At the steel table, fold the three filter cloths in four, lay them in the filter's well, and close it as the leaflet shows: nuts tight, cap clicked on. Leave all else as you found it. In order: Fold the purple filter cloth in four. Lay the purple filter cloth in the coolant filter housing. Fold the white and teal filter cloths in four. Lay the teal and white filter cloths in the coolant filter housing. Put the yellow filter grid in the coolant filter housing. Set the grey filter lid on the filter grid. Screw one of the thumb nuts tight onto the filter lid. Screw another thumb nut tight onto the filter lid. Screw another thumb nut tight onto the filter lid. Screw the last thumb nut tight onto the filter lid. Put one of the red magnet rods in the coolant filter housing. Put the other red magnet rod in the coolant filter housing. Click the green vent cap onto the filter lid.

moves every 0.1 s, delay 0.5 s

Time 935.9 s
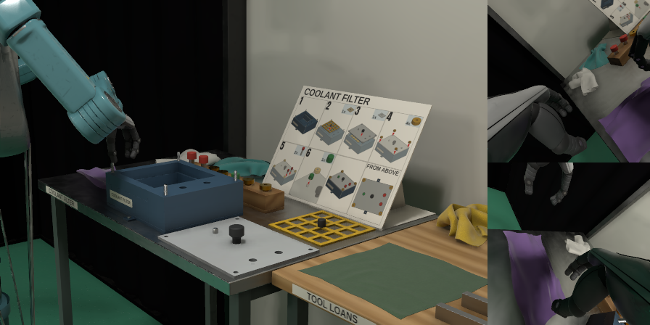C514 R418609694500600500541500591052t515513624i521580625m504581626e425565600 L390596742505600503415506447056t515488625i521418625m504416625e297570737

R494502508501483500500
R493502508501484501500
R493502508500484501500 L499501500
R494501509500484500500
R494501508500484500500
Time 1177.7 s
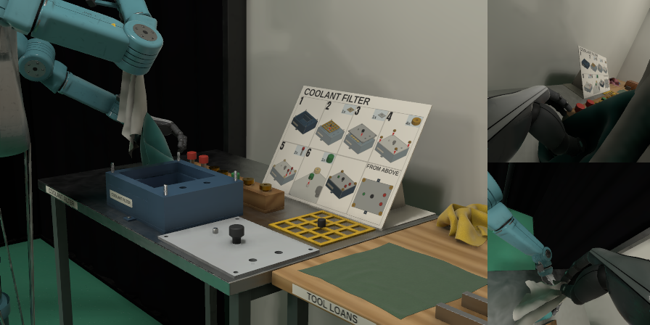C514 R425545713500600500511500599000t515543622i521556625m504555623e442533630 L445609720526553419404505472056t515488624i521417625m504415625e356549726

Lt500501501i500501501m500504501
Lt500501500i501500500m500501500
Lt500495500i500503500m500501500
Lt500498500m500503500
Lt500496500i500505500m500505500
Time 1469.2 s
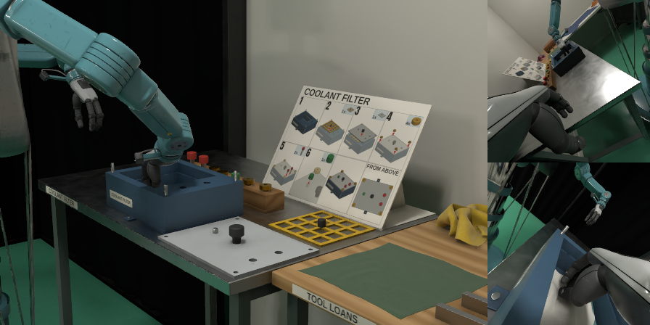C514 R445621646492598516456483588007t515536623i521558626m504558625e438536567 L381600755500600500426500567049t515486624i522421625m504421625e297545760

R512475494496502498500t500497501i500506501m500504501e503481494
R512476494497502498500m500503500
R512476493497502499500t501497500i500503500m500503500
R513475493496502499500t500496500i500503500m500503500
R514474494495503498500t500498500i500501500m500501500
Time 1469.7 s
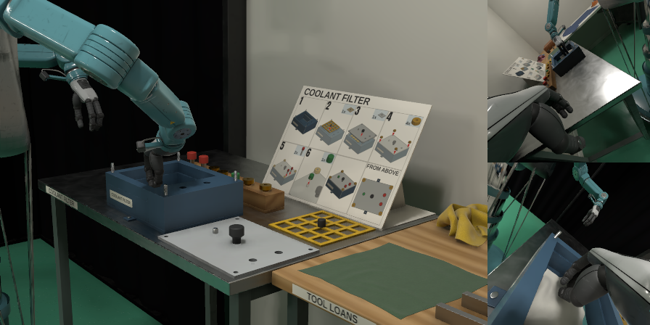C514 R447615645494599515457484589005t515536624i521555625m504558625e439531565 L381600755500600500426500567049t515486624i522421625m504421625e297545760

R515474494494503498500t500496500i500504500m500504500
R513476495494503498500
R509485496t500497500
hold
hold
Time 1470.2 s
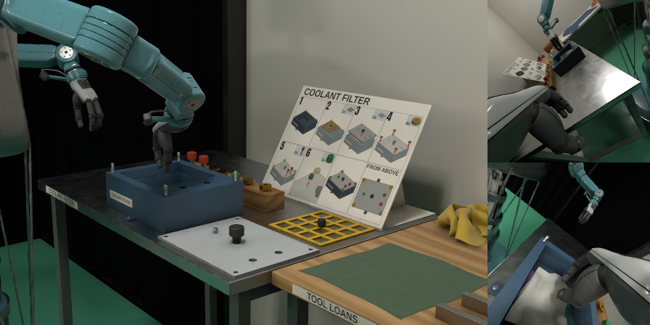C514 R454601641497600507460492591016t515532625i521562625m504562625e439523561 L381600755500600500426500567049t515486624i522421625m504421625e297545760

R500500501
hold
hold
B500497500
B500489500
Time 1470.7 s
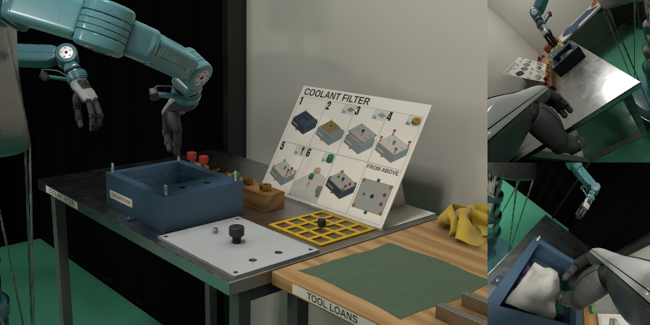C514 R460591639500600500463500593023t515528625i521566625m504566625e439519559 L381600755500600500426500567049t515486624i522421625m504421625e297545760

B500478500
B500467500
B500457500
B500448500
B500442500
B500438499
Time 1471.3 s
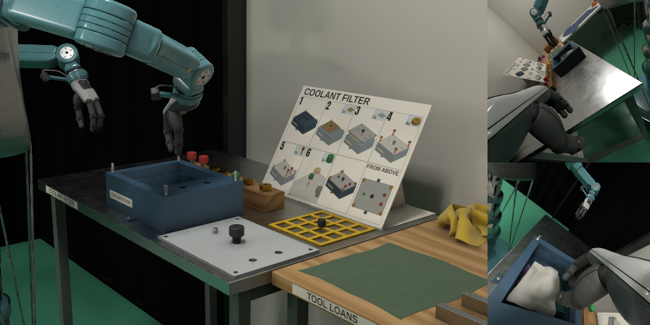C514 R461591637500600500463500593023t515528625i521566625m504566625e440519558 L383601753500600500426500567049t515486624i522421625m504421625e298545759

B500436499
B500435500
B500437500
B500442500
B500448500
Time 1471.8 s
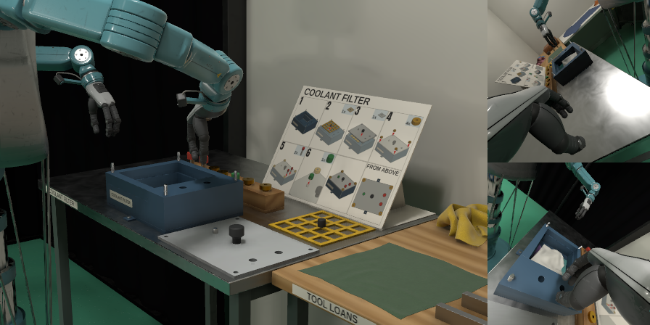C514 R479591615500600500463500593024t515528625i521566625m504566625e456519539 L400600732500600500426500567049t515486624i522421625m504421625e313545739

B500455500
B500464500
B500475500
B500487500
hold
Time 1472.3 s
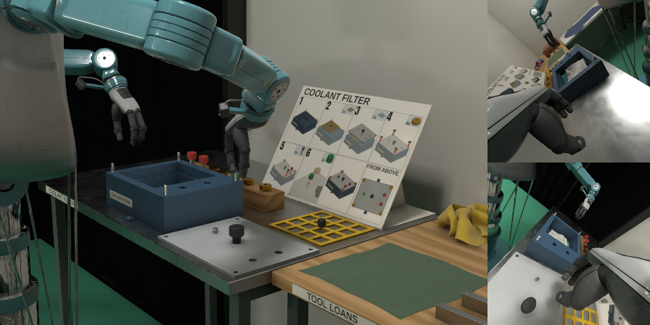C514 R500592588500600500464500593024t515528625i521566625m504566625e477519511 L422600704500600500426500567049t515486624i522421625m504421625e335545712

hold
hold
hold
hold
hold
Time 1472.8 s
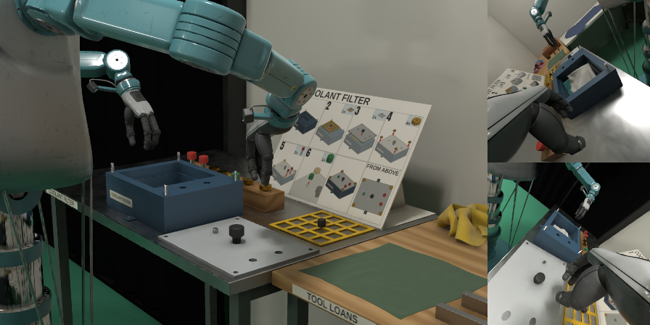C514 R510592577500600500464500593024t515528625i521566625m504566625e488519498 L431600693500600500426500567049t515486624i522421625m504421625e346545698

hold
Rt500499500i500502500
Rt500492501i500511502m500506501
Rt500478502i501521503m501518503
Rt501470500i502532500m502527502
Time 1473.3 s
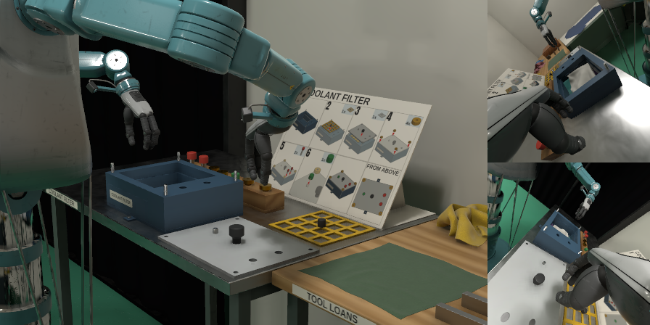C514 R509592577500600500464500593024t515528625i521566625m504566625e488519498 L431600693500600500426500567049t515486624i522421625m504421625e346545699

Rt501471498i502529497m502529500
Rt500478496i502519496m502524497
hold
hold
Rt500498500
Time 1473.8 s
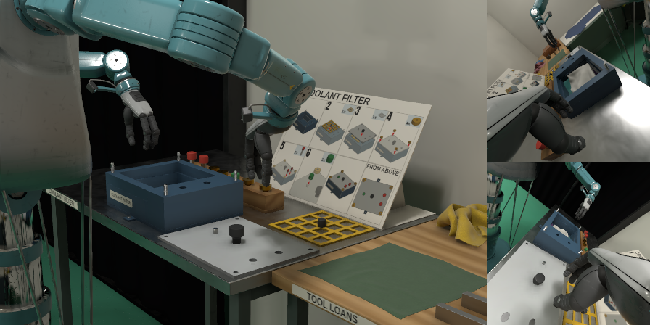C514 R509592577500600500464500593039t515520626i522576628m504572627e488519498 L431600693500600500426500567049t515486624i522421625m504421625e346545699

Rm500501500
hold
hold
hold
R509503508500505500500t500505501i500496500m500495500
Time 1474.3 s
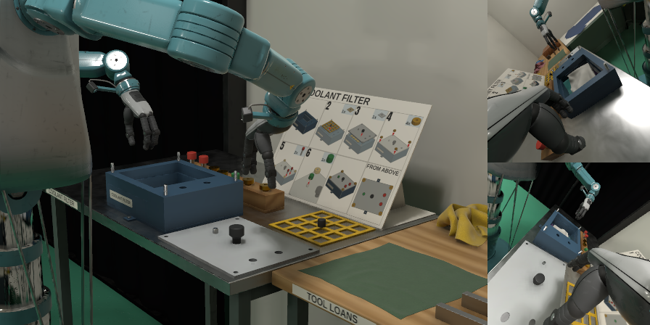C514 R509591577500600500464500593096t515488623i524604625m506606625e488519498 L431600693500600500426500567049t515486624i522421625m504421625e346545699

R517506516500509500500t500507501i500496500m500492500
R521507520500511500500t500508501i500497500m500489500
R521507520500511500500t500507500i500498499m500494500
R521507520500511500500t500506500i500496498m500495500
R521508520500511499500t500506500m500495500
R521508520500512499500t500506500i500510497m500495500
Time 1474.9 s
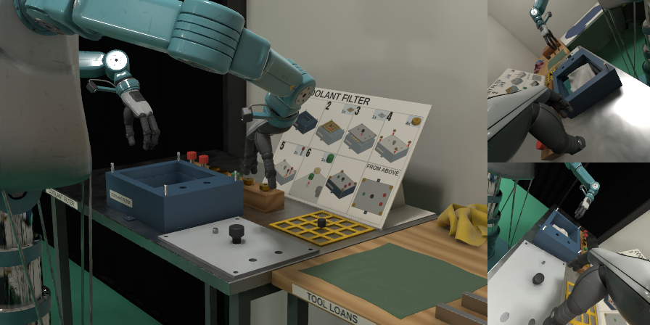C514 R510592578500600500466500594096t515489623i524603625m506605625e489519499 L431600693500600500426500567049t515486624i522421625m504421625e346545699

R520508520500512500500t500506500m500495500
R519510518500511500500t500506500m500495500
R518513517500509499500t500506500m500495500
R517514516500509499500t500505500m500495500e505506521
R517515516500509499500t500505500m500495500e504506521
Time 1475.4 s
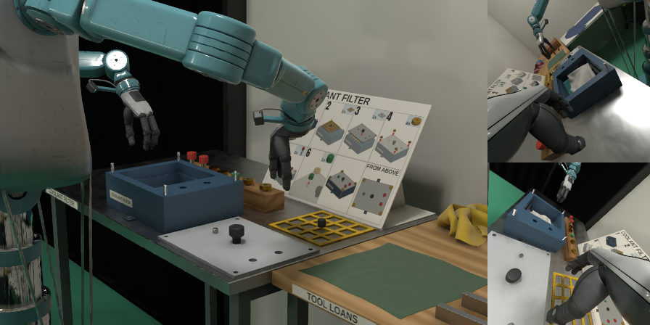C514 R522596589500600500486500599078t515500624i523591627m506594625e493524509 L431600693500600500426500567049t515486624i522421625m504421625e346545699

R517514516500510499500t500505500m500495500e503507521
R516515516500510500500t500504500m500495500e502509522
R517514516500509500500t500503500m500495500
R516514515500509499500t500503500m500495500
R512515511500507499500t500503500m500495500
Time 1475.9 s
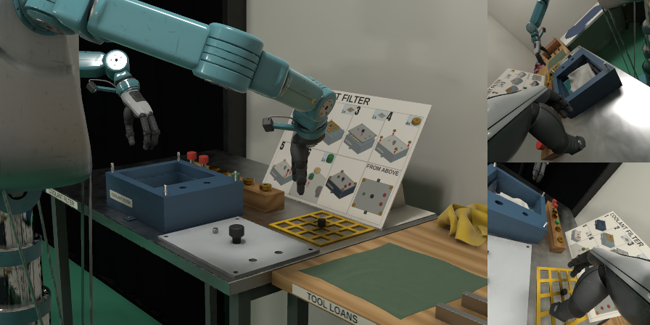C514 R531601598500600500503500600073t515508624i523604625m506587625e496529520 L431600693500600500426500567049t515486624i522421625m504421625e346545699

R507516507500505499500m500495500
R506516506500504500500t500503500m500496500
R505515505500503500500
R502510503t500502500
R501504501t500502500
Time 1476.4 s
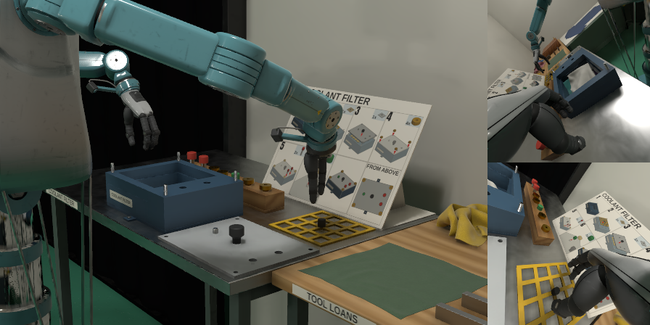C514 R540610608500600500522500597063t515514624i523604625m506579625e497533532 L431600693500600500426500567049t515486624i522421625m504421625e346545699

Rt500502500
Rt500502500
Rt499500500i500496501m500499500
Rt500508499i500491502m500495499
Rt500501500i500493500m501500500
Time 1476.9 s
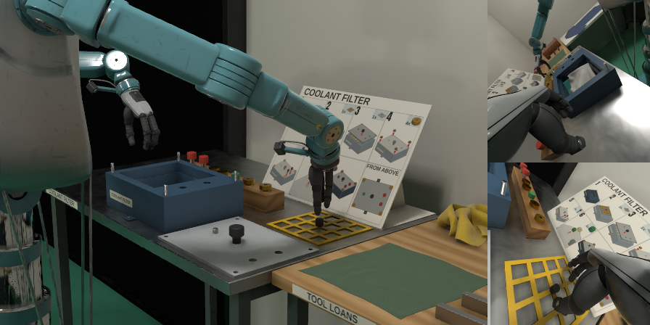C514 R543617611499600500529501596057t516517624i523604625m506574625e495538540 L431600693500600500426500567049t515486624i522421625m504421625e346545699

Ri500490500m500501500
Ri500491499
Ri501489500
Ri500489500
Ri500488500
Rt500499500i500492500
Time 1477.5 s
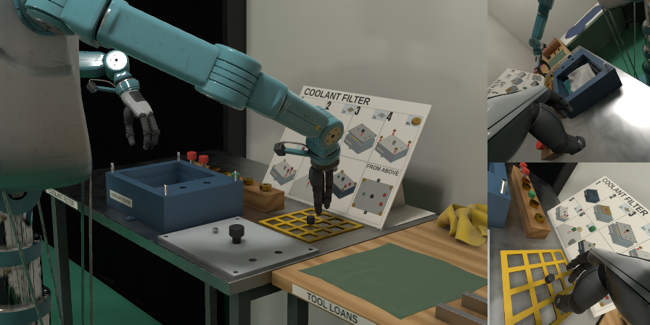C514 R543617611500600500529500596046t515523624i523596626m506571625e495539540 L431600693500600500426500567049t515486624i522421625m504421625e346545699

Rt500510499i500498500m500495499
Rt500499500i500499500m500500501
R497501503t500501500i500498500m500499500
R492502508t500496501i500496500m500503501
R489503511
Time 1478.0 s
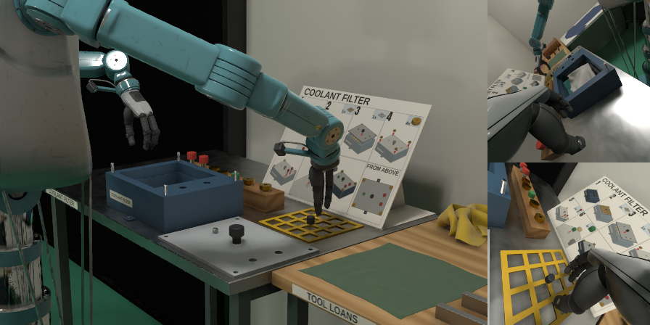C514 R543617611500600500529500596042t515520624i524581625m506573625e495539540 L431600693500600500426500567049t515486624i522421625m504421625e346545699

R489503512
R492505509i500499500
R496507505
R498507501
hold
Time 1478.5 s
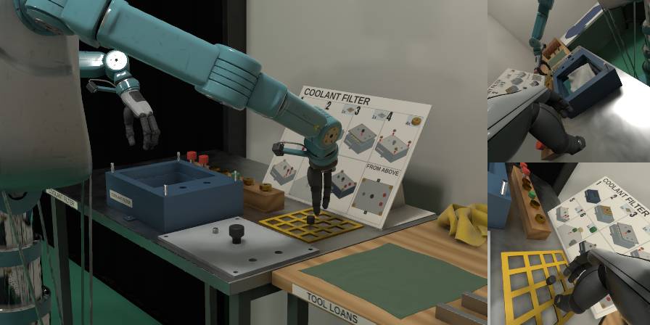C514 R542618611500600500529500596037t515522624i524576625m506572625e495539540 L431600693500600500426500567049t515486624i522421625m504421625e346545699

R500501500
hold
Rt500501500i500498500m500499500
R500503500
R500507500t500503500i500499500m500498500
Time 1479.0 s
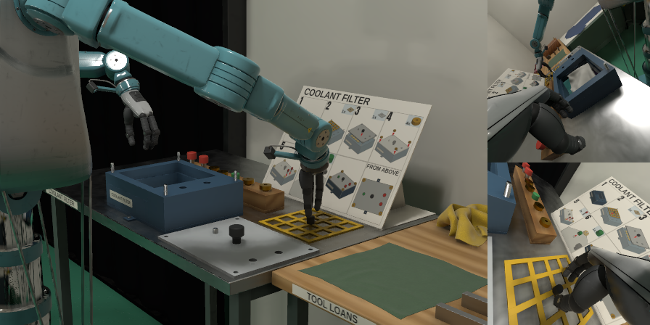C514 R538621616500600500529500596038t515521625i524573625m506573626e494540542 L431600693500600500426500567049t515486624i522421625m504421625e346545699

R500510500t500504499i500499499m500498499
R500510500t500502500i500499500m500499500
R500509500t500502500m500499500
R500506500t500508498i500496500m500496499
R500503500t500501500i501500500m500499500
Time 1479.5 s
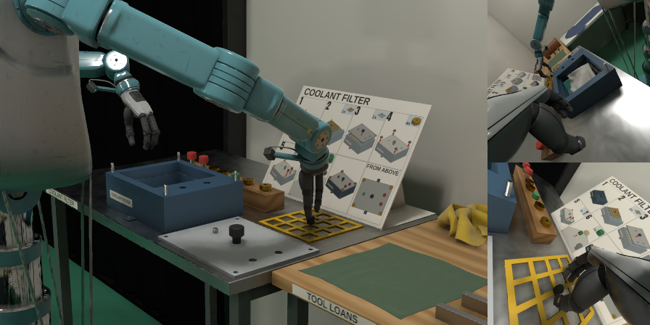C514 R538621616500600500529500596036t515521625i524572625m506573626e494540543 L431600693500600500426500567049t515486624i522421625m504421625e346545699

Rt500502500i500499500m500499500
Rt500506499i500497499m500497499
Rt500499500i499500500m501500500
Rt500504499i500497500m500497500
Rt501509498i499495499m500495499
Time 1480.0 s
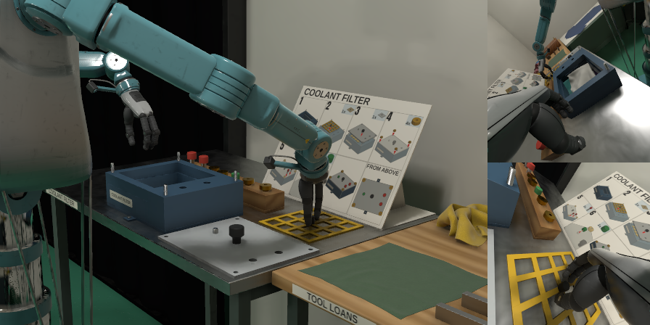C514 R538626616500600500529500596030t515525624i524570625m506570625e492544545 L431600693500600500426500567049t515486624i522421625m504421625e346545699

Rt500498501i500498501m500498501
Rt500500501i500499500m500499500
Rt500504499i500498499m500497499
Rt501513496i500493498m500494498
Rt501513496m500494498
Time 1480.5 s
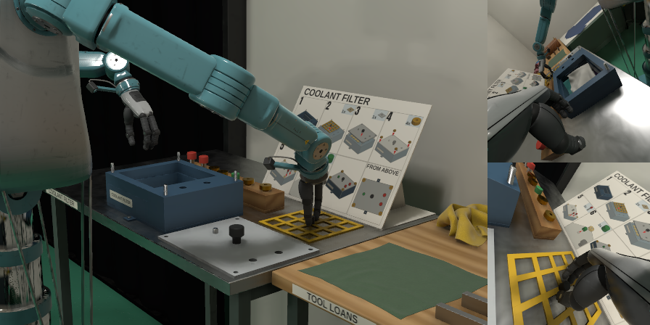C514 R538626616500600500529500596023t515530624i524568625m506567625e492544546 L431600693500600500426500567049t515486624i522421625m504421625e346545699

Rt501513496i499493499m499493498
Rt501512496
Rt501513495i499493498m500493497
Rt501514495i499493498m500493497
hold
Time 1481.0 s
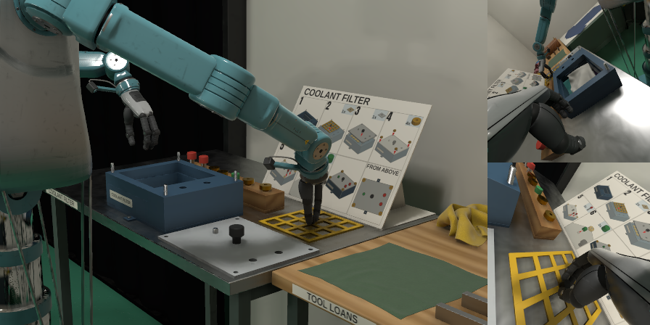C514 R538626616500600500529500596011t516536623i523563624m506563624e492544546 L431600693500600500426500567049t515486624i522421625m504421625e346545699

hold
Ri499493498m500492498
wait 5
R500499500
R500497500
R500495500
R499494500
R499490499t501515495i498492498m500492496e506489493
R498485499e507486490
R498483499
R497483499
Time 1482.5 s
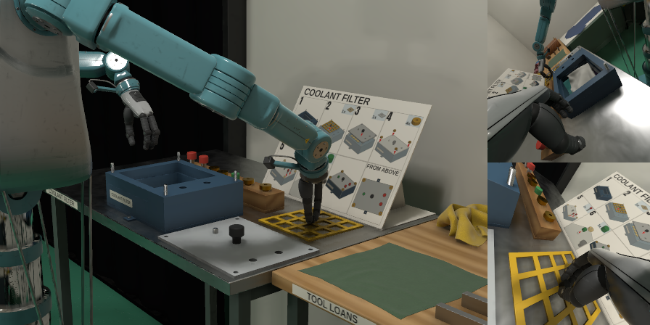C514 R538625616500600500529500596009t516537623i524561625m506561625e492543545 L431600693500600500426500567049t515486624i522421625m504421625e346545699

R497483499
R497485499
R499490499
hold
hold
